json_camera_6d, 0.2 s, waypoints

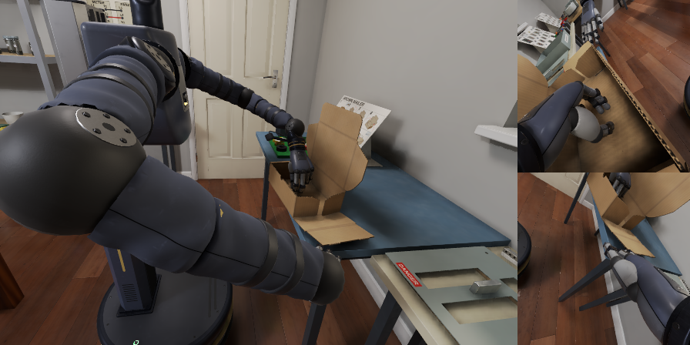R 106 257 532, -1 84 54, 36 -50 79, 28, tips 55 104 74, 26 141 101, 4 153 101, -18 145 97, -40 123 85. L 131 57 868, -5 92 39, -20 -39 90, 22, tips 16 -28 124, 24 -66 125, 6 -66 125, -10 -40 66, -22 -39 60. Base. Camera 1182, 6 -90 -44
{"right": {"position": [0.106, 0.257, 0.532], "rotation": [-0.934, -0.201, 0.296, 0.358, -0.499, 0.789], "gripper": 0.028, "thumb": [0.055, 0.104, 0.074], "index": [0.026, 0.141, 0.101], "middle": [0.004, 0.153, 0.101], "ring": [-0.018, 0.145, 0.097], "little": [-0.040, 0.123, 0.085]}, "left": {"position": [0.131, 0.057, 0.868], "rotation": [-0.979, 0.035, -0.200, -0.198, -0.394, 0.897], "gripper": 0.022, "thumb": [0.016, -0.028, 0.124], "index": [0.024, -0.066, 0.125], "middle": [0.006, -0.066, 0.125], "ring": [-0.010, -0.040, 0.066], "little": [-0.022, -0.039, 0.060]}, "base": [0.000, 0.000, 0.000]}

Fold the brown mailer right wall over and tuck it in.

{"right": {"position": [0.108, 0.258, 0.533], "rotation": [-0.933, -0.204, 0.295, 0.358, -0.498, 0.790], "gripper": 0.028, "thumb": [0.055, 0.104, 0.074], "index": [0.026, 0.143, 0.097], "middle": [0.004, 0.154, 0.102], "ring": [-0.018, 0.145, 0.097], "little": [-0.040, 0.123, 0.086]}, "left": {"position": [0.129, 0.067, 0.873], "rotation": [-0.979, 0.029, -0.201, -0.196, -0.394, 0.898], "gripper": 0.023, "thumb": [0.015, -0.028, 0.124], "index": [0.024, -0.066, 0.125], "middle": [0.006, -0.066, 0.125], "ring": [-0.010, -0.040, 0.065], "little": [-0.021, -0.040, 0.059]}, "base": [0.000, 0.000, 0.000]}
